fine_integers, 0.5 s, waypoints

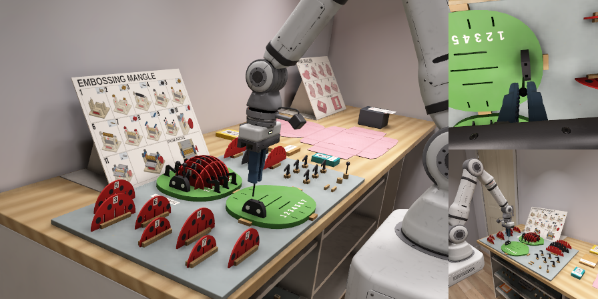R 455 -9 109, -1 0 -100, -1 100 0, 10. Base. Camera -6 884 459, 50 -82 -28, -83 -54 10
45496,-853,10917,223,-31359,10,988,0,0,0

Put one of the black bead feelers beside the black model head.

45495,-264,10435,224,-31308,116,0,-16,0,1
